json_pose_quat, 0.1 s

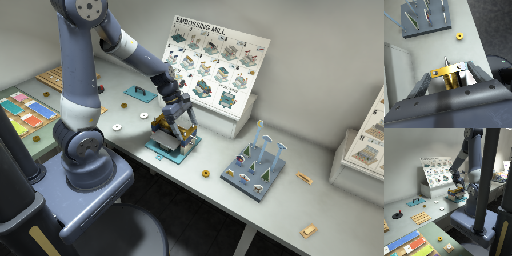R 367 -185 99, 1 -49 -87, -100 -2 0, 93. Base. Camera -202 -535 702, 65 38 -66, 54 -84 5
{"arm": {"position": [0.367, -0.185, 0.099], "rotation": [0.179, 0.690, -0.678, 0.181], "gripper": 0.093}, "base": [0.000, 0.000, 0.000]}

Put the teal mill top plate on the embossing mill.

{"arm": {"position": [0.366, -0.181, 0.116], "rotation": [0.175, 0.691, -0.679, 0.176]}}
